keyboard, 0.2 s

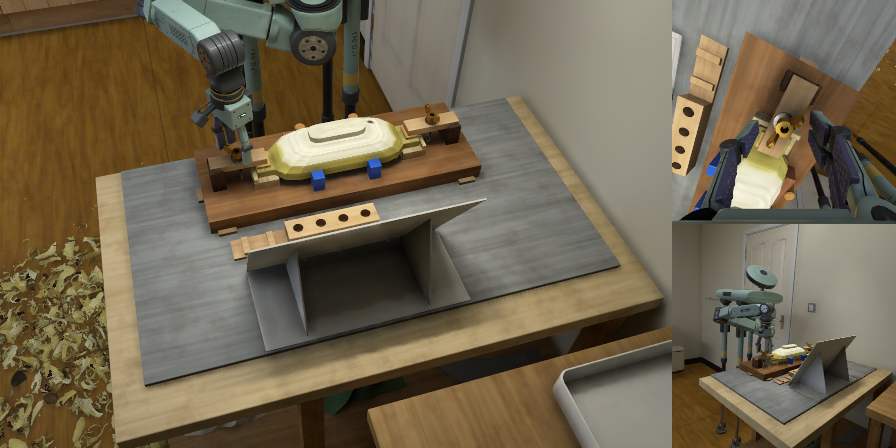R -205 978 1003, 0 100 0, -66 0 75, 63. Base. Camera 1120, 1 78 63, 100 -1 0

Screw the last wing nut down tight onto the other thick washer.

> w1 q25 z3
